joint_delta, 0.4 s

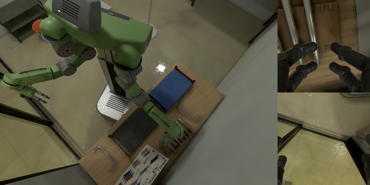R joints 33 -37 93 62 107 163 -17, 370 -387 240, 0 0 -100, 0 100 0, 126, tips 18 -74 147, 18 74 147, -18 74 147, -18 -74 147. L joints 68 -10 50 58 49 -115 119, 285 582 67, 20 -1 -98, 84 -52 17, 20, tips 19 18 147, 18 -18 146, -18 -18 147, -18 17 146. Torso joints 714. Base. Camera 437 383 1303, -33 -11 -94, -39 92 3

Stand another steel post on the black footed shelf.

L456641440372389511618499t500500500i500500500m500500500r500500500 B500500500
